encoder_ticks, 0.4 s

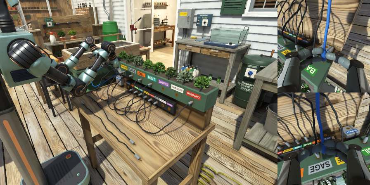R joints 33 -12 102 -3 -113 -77, 601 -143 201, 37 15 -91, 13 97 21, 5, tips 0 -13 130, 12 8 131, -12 11 132. L joints 38 -7 91 24 -112 -67, 606 87 200, 21 -47 -86, -6 87 -49, 6, tips 0 13 131, 12 -9 132, -12 -11 132. Torso joints 708. Base. Camera 7 -1097 629, 56 69 -47, 77 -64 -3
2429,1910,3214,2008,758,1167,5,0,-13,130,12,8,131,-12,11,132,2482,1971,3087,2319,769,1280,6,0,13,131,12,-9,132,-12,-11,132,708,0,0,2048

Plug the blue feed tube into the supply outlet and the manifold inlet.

2440,1907,3107,2001,790,1090,0,0,12,109,12,-12,116,-12,-13,116,2450,1968,3018,2308,842,1192,0,0,-6,117,12,7,122,-12,7,121,708,0,0,2048
